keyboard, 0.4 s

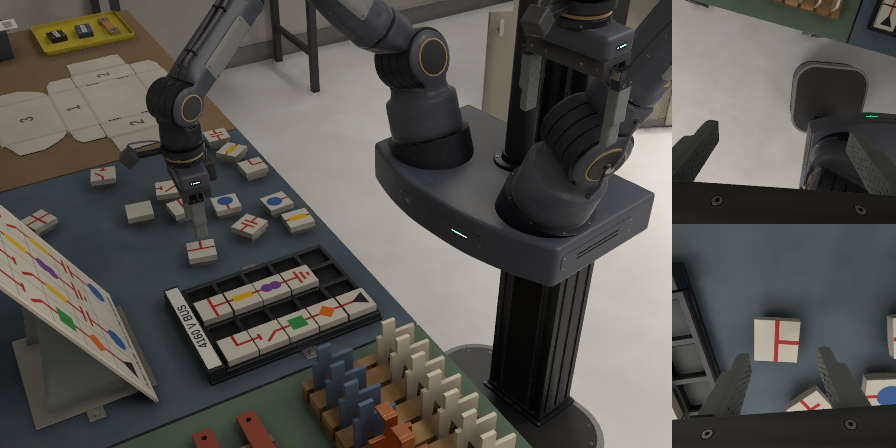R -267 773 1125, 1 100 -1, -40 1 92, 57. L 261 456 861, 0 100 0, -60 0 80, 110. Base. Camera 850, -2 57 82, 100 4 0

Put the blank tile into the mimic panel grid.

R> a83 f5 w78 e3
